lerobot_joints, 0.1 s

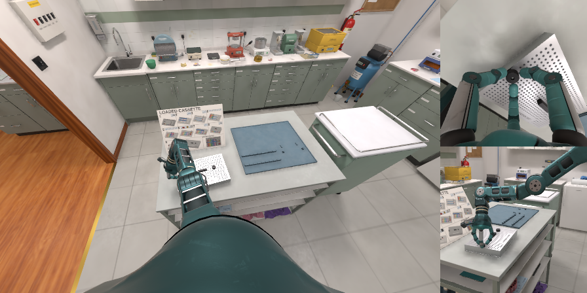R joints -24 43 41 34 -92 75, 515 254 57, 5 -6 -100, 61 -79 8, 28, tips 0 -23 152, 19 11 152, -20 12 152. Torso joints 810. Base. Camera 106 2 840, 63 2 -78, 3 -100 0
{"j1.pos": -24.5, "j2.pos": 42.7, "j3.pos": 40.6, "j4.pos": 34.5, "j5.pos": -92.3, "j6.pos": 75.1, "grip.pos": 19, "thumb_x.pos": 0.0, "thumb_y.pos": -22.7, "thumb_z.pos": 152.0, "index_x.pos": 18.9, "index_y.pos": 10.9, "index_z.pos": 151.6, "middle_x.pos": -20.0, "middle_y.pos": 11.5, "middle_z.pos": 152.1, "t1.pos": 810.4, "forward.pos": 0.0, "left.pos": 0.0, "turn_left.pos": 0.0}

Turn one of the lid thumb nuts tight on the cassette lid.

{"j1.pos": -24.5, "j2.pos": 46.1, "j3.pos": 33.7, "j4.pos": 33.0, "j5.pos": -95.3, "j6.pos": 64.9, "grip.pos": 20, "thumb_x.pos": 0.0, "thumb_y.pos": -23.7, "thumb_z.pos": 152.0, "index_x.pos": 20.3, "index_y.pos": 11.6, "index_z.pos": 152.2, "middle_x.pos": -20.1, "middle_y.pos": 12.0, "middle_z.pos": 152.6, "t1.pos": 810.3, "forward.pos": 0.0, "left.pos": 0.0, "turn_left.pos": 0.0}
